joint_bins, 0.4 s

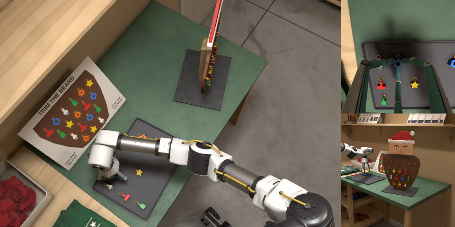R joints 57 -4 -55 46 -138 89 -39, 598 113 17, 0 0 -100, -19 -98 0, 21, tips 0 -16 198, 14 9 199, -15 9 199. Torso joints 500. Base. Camera 195 87 1415, 31 -23 -93, -66 -75 -3

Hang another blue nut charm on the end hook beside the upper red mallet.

126 137 136 147 131 140 128 9 128 128 128 128 128 128 128 128 128 128 128 128 128
